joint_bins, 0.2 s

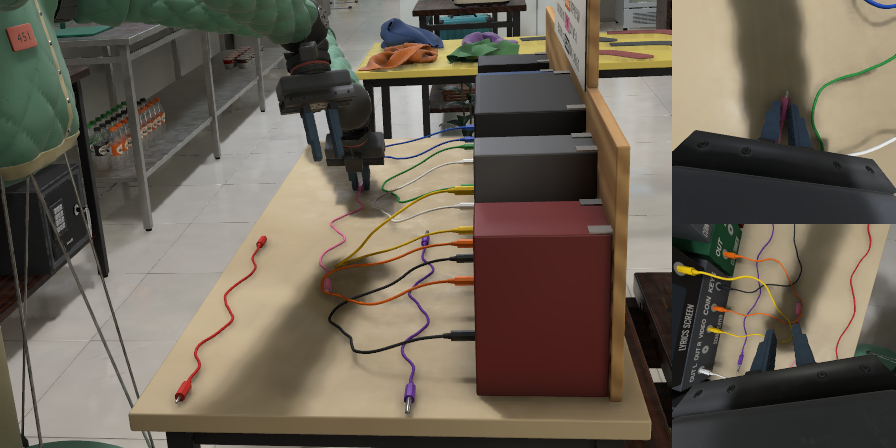R joints 109 37 -118 119 -103 93 -35, 698 -188 195, 22 -45 -86, -90 -43 0, 23. L joints 74 42 -96 110 62 -107 160, 685 238 16, 0 51 -86, 100 0 0, 11. Torso joints 685. Base. Camera 946 -1605 567, -16 93 -32, 99 15 -7

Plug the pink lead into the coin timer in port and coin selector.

125 125 128 126 130 129 134 53 132 133 131 133 131 124 125 0 128 128 128 128
